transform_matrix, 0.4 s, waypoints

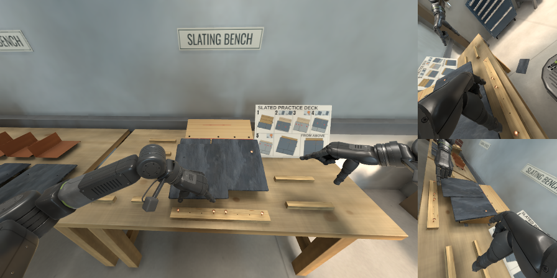R 488 -350 980, 19 24 -95, 60 73 31, 72, tips 15 -12 123, 15 106 124, 6 44 75, -10 40 66, -22 38 60. L 415 61 884, 14 0 -99, -4 100 -1, 70, tips 15 12 123, 15 -103 125, 6 -43 74, -10 -40 68, -21 -39 61. Base. Head 3 28. Camera 139 3 1330, 83 5 -56, 5 -100 -1
right matrix: -0.774 0.603 0.195 0.488 0.633 0.734 0.244 -0.350 0.004 0.312 -0.950 0.980; gripper: 0.072; thumb: 0.015 -0.012 0.123; index: 0.015 0.106 0.124; middle: 0.006 0.044 0.075; ring: -0.010 0.040 0.066; little: -0.022 0.038 0.060
left matrix: -0.990 -0.040 0.137 0.415 -0.041 0.999 -0.002 0.061 -0.137 -0.008 -0.991 0.884; gripper: 0.070; thumb: 0.015 0.012 0.123; index: 0.015 -0.103 0.125; middle: 0.006 -0.043 0.074; ring: -0.010 -0.040 0.068; little: -0.021 -0.039 0.061
base: 0.000 0.000 0.000
head: 0.051 0.489

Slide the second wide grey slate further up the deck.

right matrix: -0.773 0.602 0.200 0.487 0.635 0.733 0.244 -0.350 0.000 0.316 -0.949 0.980; gripper: 0.071; middle: 0.006 0.043 0.074; little: -0.021 0.039 0.060
left matrix: -0.990 -0.044 0.136 0.420 -0.044 0.999 -0.001 0.059 -0.136 -0.007 -0.991 0.874; index: 0.015 -0.105 0.124; middle: 0.006 -0.043 0.075; ring: -0.010 -0.040 0.066; little: -0.021 -0.038 0.060
base: 0.000 0.001 0.001
